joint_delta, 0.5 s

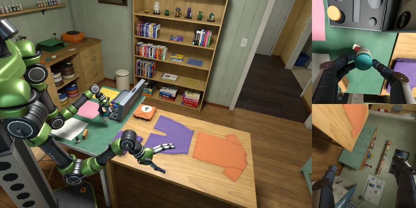R joints 18 12 123 -12 -100 -20, 624 -416 1120, 91 -27 -31, 38 25 89, 126, tips 0 -75 146, 12 74 147, -12 74 147. L joints 21 -2 119 36 -96 125, 456 295 918, 0 0 -100, 71 -70 0, 33, tips 0 25 145, 12 -25 147, -12 -24 146. Torso joints 658. Base. Camera 274 -916 1895, 38 72 -58, 90 -43 6

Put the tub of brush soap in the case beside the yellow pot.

R500500501500500500500 L565645326519487434485t500489497i500509498m500508498 B500500500
